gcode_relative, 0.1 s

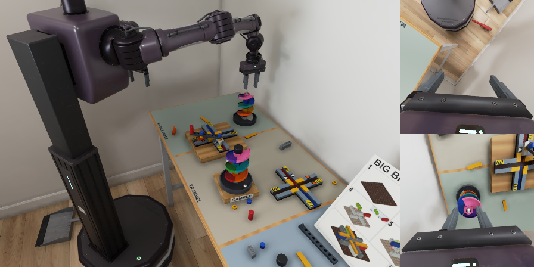R 617 -384 208, 0 0 -100, -83 56 0, 43. L 461 220 131, 0 0 -100, 0 100 0, 110. Base. Camera -476 -886 797, 65 48 -59, 58 -81 -2

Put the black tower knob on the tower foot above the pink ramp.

T1 G91 G1 X-10.6 Y-18.3 Z4.1 A0.0 B0.0 C5.5 S45.6
T2 G91 G1 X-0.3 Y-0.2 Z0.2
